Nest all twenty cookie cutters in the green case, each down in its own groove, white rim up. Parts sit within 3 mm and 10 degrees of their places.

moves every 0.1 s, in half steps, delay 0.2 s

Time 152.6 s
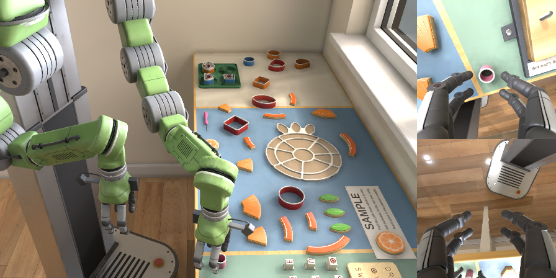C537 R450692418500600500505500600053t518466646i518535646m482535646r482465647e379652439 L507702399500600500466500406049t518533647i518468647m482468647r482533647e473646468

L498502502t500489500i500511500m500511500r500489500
Lt500488500i500512500m500512500r500488500
Lt500498500i500502500m500502500r500498500
Lt500498499i500504499m500504499r500497499
Lt500497500i500503500m500503500r500498500
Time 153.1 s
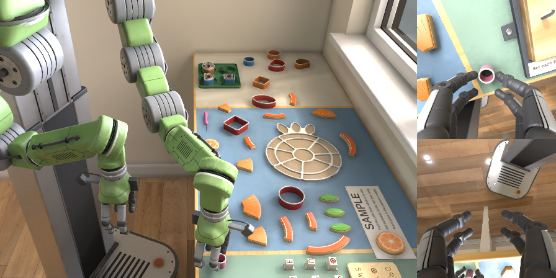C537 R450692418500600500505500600053t518466646i518535646m482535646r482465647e379652439 L506703398500600500466500406030t518523647i518477647m482477647r482523647e473646468

L499494504t500495500i500505500m500505500r500495500
L499488504
L500476502t500499499i500503499m500502499r500499499
L499464504
L503462515500494500500
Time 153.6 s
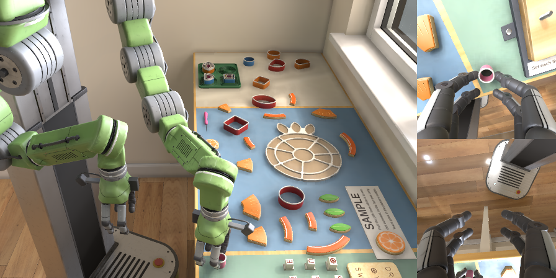C537 R450692418500600500505500600053t518466646i518535646m482535646r482465647e379652439 L506701399500600500466500406025t518520647i518479647m482482646r482519646e473645468

L509468531500486500500
L519476552500480500500
L528484574500474500500
L535492596500470500500
